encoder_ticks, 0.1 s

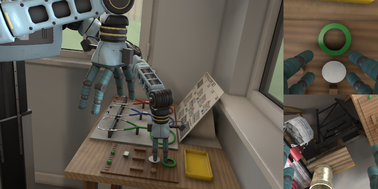R joints 81 17 -67 75 -104 107 144, 536 -69 334, 0 0 -100, 0 100 0, 112, tips 19 -66 131, 19 66 131, -19 66 131, -19 -66 131. L joints 51 36 -73 70 -123 70 -27, 537 249 35, 9 5 -99, 47 -88 -1, 49, tips 18 32 131, 19 -32 131, -19 -32 131, -19 32 131. Torso joints 845. Base. Camera 868 -474 522, -49 81 -31, 83 54 9
2973,2239,1288,2901,863,3271,3690,112,19,-66,131,19,66,131,-19,66,131,-19,-66,131,2627,2454,1221,2841,647,2850,1743,49,18,32,131,19,-32,131,-19,-32,131,-19,32,131,845,0,0,2048

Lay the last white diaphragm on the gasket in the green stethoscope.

2973,2239,1289,2901,864,3271,3690,112,19,-66,131,19,66,131,-19,66,131,-19,-66,131,2623,2439,1218,2823,642,2838,1742,50,18,33,131,19,-33,131,-19,-33,131,-19,33,131,845,0,0,2048
